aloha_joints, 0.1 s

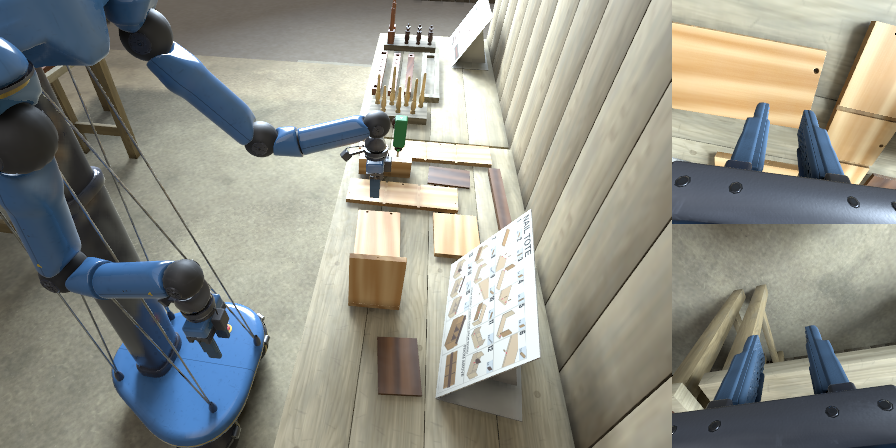R joints 6 -21 131 0 -103 -6, 324 -242 121, 12 -1 -99, 0 100 -1, 41. L joints 12 32 71 2 -101 -10, 617 324 146, 4 -3 -100, -4 100 -3, 30. Torso joints 717. Base. Camera 676 -706 993, -12 71 -69, 99 17 -1
[0.216, 0.558, 1.243, 0.041, -1.769, -0.169, 0.32, 0.109, -0.358, 2.280, 0.000, -1.802, -0.106, 0.44, 0.717, 0.000, 0.000, 0.000]

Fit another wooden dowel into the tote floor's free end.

[0.324, 0.553, 1.203, 0.035, -1.740, -0.271, 0.32, 0.109, -0.358, 2.280, -0.001, -1.801, -0.105, 0.44, 0.717, 0.000, 0.000, 0.000]
